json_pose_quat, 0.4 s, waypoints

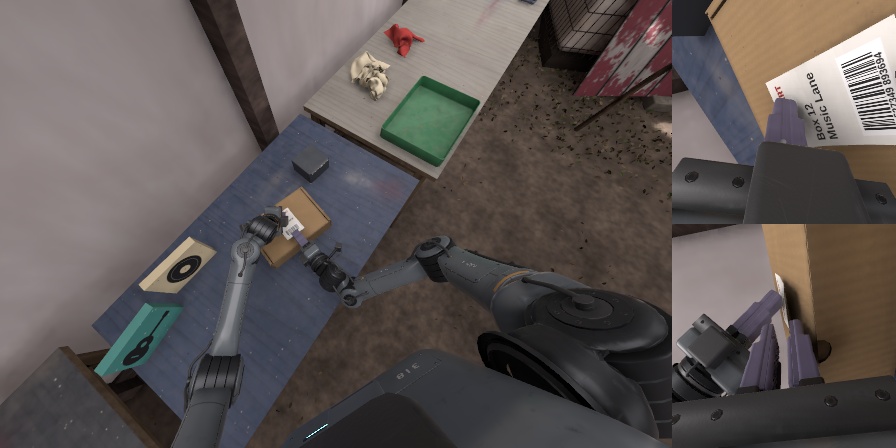R 489 -16 96, 96 19 -21, -20 -4 -98, 13. L 593 3 91, 50 -29 -82, -70 41 -58, 0. Base. Camera 208 -26 871, 31 -16 -94, -47 -88 0
{"right": {"position": [0.489, -0.016, 0.096], "rotation": [0.488, -0.600, 0.492, -0.399], "gripper": 0.013}, "left": {"position": [0.593, 0.003, 0.091], "rotation": [0.150, -0.473, 0.827, -0.263], "gripper": 0.000}, "base": [0.000, 0.000, 0.000]}

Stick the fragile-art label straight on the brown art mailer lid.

{"right": {"position": [0.431, -0.040, 0.087], "rotation": [0.498, -0.621, 0.471, -0.381]}, "left": {"position": [0.592, 0.003, 0.089], "rotation": [0.149, -0.473, 0.828, -0.262]}}
